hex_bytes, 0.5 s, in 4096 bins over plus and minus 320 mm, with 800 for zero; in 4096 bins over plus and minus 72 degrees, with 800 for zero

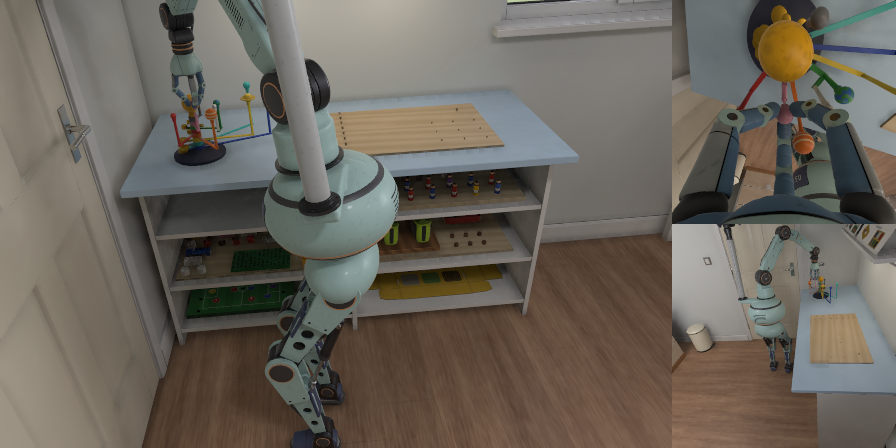R -459 554 1572, 0 100 0, 100 0 -7, 13, tips 0 -13 146, 13 8 146, -13 7 146. Base. Camera 1536, -3 54 84, 100 5 0

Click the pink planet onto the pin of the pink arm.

7F980087781783E7FFFF5800800800800800800800800800800800800
